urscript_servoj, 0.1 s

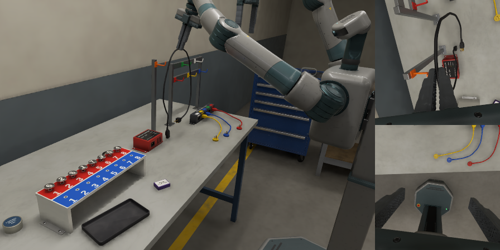R joints 152 0 -125 61 -23 101 -133, 522 19 590, 0 0 -100, 0 -100 0, 128. L joints 118 16 -85 49 90 -103 -47, 780 179 496, 31 5 -95, -94 -15 -31, 6. Torso joints 721. Camera -126 1297 662, 56 -74 -37, -79 -61 5
servoj([2.6609, -0.0050, -2.1871, 1.0674, -0.3932, 1.7613, -2.3231]) # right
rq_move(0) # right
servoj([2.0642, 0.2723, -1.4912, 0.8586, 1.5748, -1.8061, -0.8286]) # left
rq_move(243) # left
set_torso([0.721])

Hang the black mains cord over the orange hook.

servoj([2.0587, 0.2608, -1.4959, 0.8289, 1.5542, -1.7801, -0.8466]) # left
rq_move(255) # left
